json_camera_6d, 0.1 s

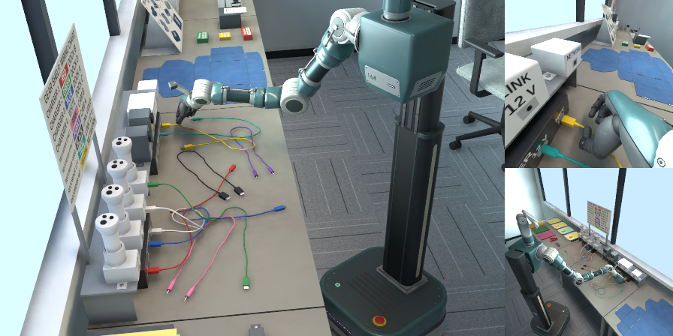R -281 -179 2256, -45 75 47, -8 -57 82, 9, tips 17 29 106, 18 63 108, 7 43 74, -10 41 66, -21 39 60. Base. Camera 1168, -5 -82 -57
{"arm": {"position": [-0.281, -0.179, 2.256], "rotation": [-0.887, -0.332, -0.320, -0.084, -0.566, 0.820], "gripper": 0.009, "thumb": [0.017, 0.029, 0.106], "index": [0.018, 0.063, 0.108], "middle": [0.007, 0.043, 0.074], "ring": [-0.010, 0.041, 0.066], "little": [-0.021, 0.039, 0.060]}, "base": [0.000, 0.000, 0.000]}

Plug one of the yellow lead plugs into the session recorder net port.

{"arm": {"position": [-0.286, -0.179, 2.256], "rotation": [-0.888, -0.333, -0.318, -0.081, -0.566, 0.820], "gripper": 0.009, "thumb": [0.017, 0.030, 0.106], "index": [0.017, 0.064, 0.108], "middle": [0.007, 0.044, 0.074], "ring": [-0.011, 0.041, 0.066], "little": [-0.021, 0.039, 0.060]}, "base": [0.000, 0.000, 0.000]}
